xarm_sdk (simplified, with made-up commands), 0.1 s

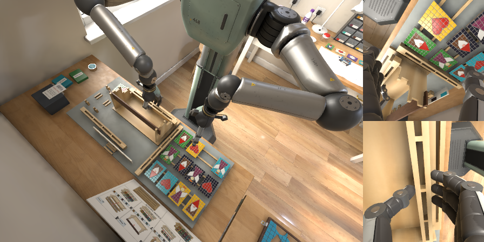R 371 -103 931, -8 0 -100, -100 1 8, 23, tips 0 -22 145, 23 19 147, 0 20 147, -23 19 147. L 394 179 1042, 9 -16 -98, 83 55 -1, 126, tips 0 76 145, 23 -74 147, 0 -74 147, -23 -74 147. Base. Camera 776 296 1742, -45 -23 -86, -60 79 11
right.set_servo_cartesian([370.8, -103.3, 931.2, 175.6, -0.1, -90.5])
right.set_gripper_position(158)
right.move_thumb(0.0, -21.7, 144.8)
right.move_index(23.0, 19.4, 147.2)
right.move_middle(0.0, 19.5, 146.9)
right.move_ring(-23.0, 19.4, 147.1)
left.set_servo_cartesian([394.4, 178.6, 1041.7, -179.5, 10.6, 123.7])
left.set_gripper_position(850)
left.move_thumb(0.0, 75.6, 145.1)
left.move_index(23.0, -74.1, 146.7)
left.move_middle(0.0, -73.8, 146.9)
left.move_ring(-23.0, -74.0, 146.7)
base.move(0.0, 0.0, 0.0)

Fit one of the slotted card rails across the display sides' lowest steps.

right.set_servo_cartesian([373.3, -100.0, 948.5, 175.5, -0.1, -92.0])
right.set_gripper_position(220)
right.move_thumb(0.0, -26.4, 145.0)
right.move_index(23.0, 24.8, 147.1)
right.move_middle(0.0, 23.8, 146.9)
right.move_ring(-23.0, 23.7, 147.0)
left.set_servo_cartesian([394.2, 178.6, 1041.9, -179.5, 10.6, 123.7])
left.move_thumb(0.0, 75.5, 145.2)
left.move_index(23.0, -74.0, 146.8)
left.move_middle(0.0, -73.7, 147.0)
left.move_ring(-23.0, -73.9, 146.7)
base.move(0.1, 0.0, 0.0)
